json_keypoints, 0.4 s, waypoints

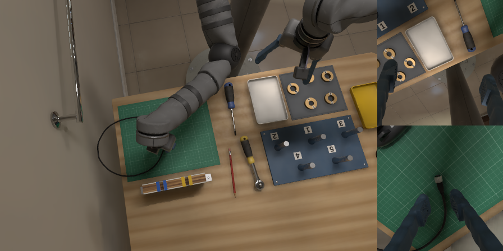R 583 -352 59, 0 -1 -100, 40 92 -1, 30. L 416 2 299, 0 0 -100, -46 -89 0, 124. Camera 726 -259 953, -23 0 -97, 2 100 0
{"right": {"points": [583.2, -350.9, 178.8, 572.9, -375.1, 59.0, 593.0, -328.9, 58.6]}, "left": {"points": [416.0, 2.3, 418.6, 382.9, -61.8, 298.7, 449.2, 66.0, 298.5]}}

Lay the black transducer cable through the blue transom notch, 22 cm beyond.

{"right": {"points": [582.4, -349.4, 131.7, 573.6, -373.1, 11.7, 590.8, -325.8, 11.7]}, "left": {"points": [416.0, 2.2, 418.6, 382.9, -61.9, 298.7, 449.2, 65.9, 298.5]}}
